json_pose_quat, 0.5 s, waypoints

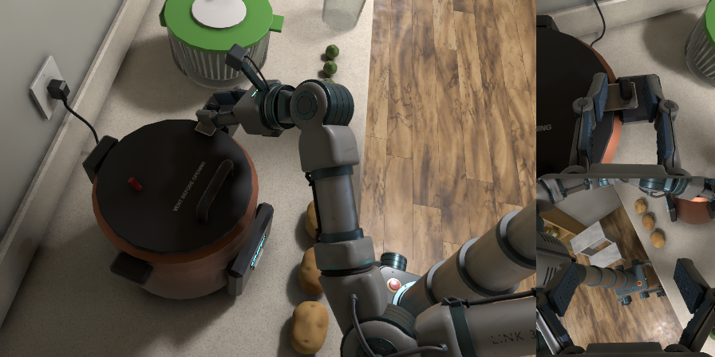R 389 -159 584, -7 74 -66, 91 -22 -35, 96. L 632 61 258, 79 -20 -58, -24 -97 2, 38. Camera 443 510 849, 9 -51 -86, -95 -30 7
{"right": {"position": [0.389, -0.159, 0.584], "rotation": [0.361, -0.756, -0.510, -0.195], "gripper": 0.096}, "left": {"position": [0.632, 0.061, 0.258], "rotation": [0.062, 0.882, -0.103, 0.456], "gripper": 0.038}}

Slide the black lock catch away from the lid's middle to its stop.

{"right": {"position": [0.389, -0.157, 0.584]}, "left": {"position": [0.630, 0.032, 0.258], "gripper": 0.007}}
